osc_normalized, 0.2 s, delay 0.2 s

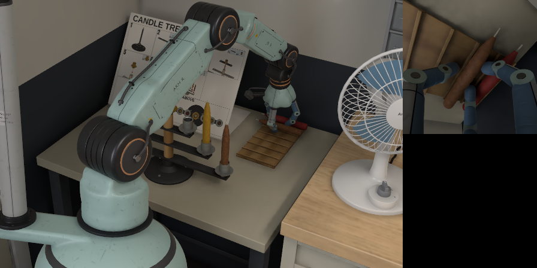R 547 -336 24, 14 -5 -99, 93 -35 15, 38, tips 0 -27 146, 23 14 147, -23 14 147. Base. Camera -1080 -330 1039, 83 12 -55, 16 -99 2

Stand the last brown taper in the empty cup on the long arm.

[0.000, 0.000, 0.000, 0.000, 0.000, 0.000, 0.58, 0.000, 0.017, -0.001, 0.000, 0.000, 0.000, 0.009, -0.005, -0.001, 0.000, 0.000, 0.000]
